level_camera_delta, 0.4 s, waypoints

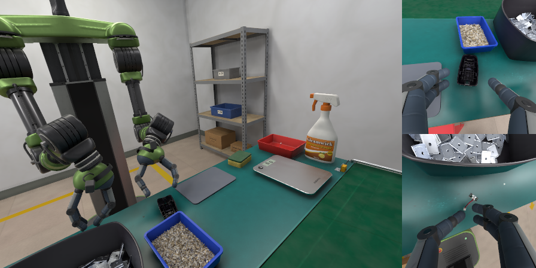R -321 341 365, -17 93 -33, -84 -31 -44, 12, tips 0 -15 145, 12 14 147, -12 14 147. L -156 330 475, 33 67 -66, -89 0 -45, 69, tips 0 44 146, 12 -42 147, -12 -43 146. Camera 390, -3 33 94, 100 9 0

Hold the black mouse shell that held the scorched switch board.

R500500500500500500501t500500500i500500500m500500500 L511537481500503501490t500496500i500505500m500505500
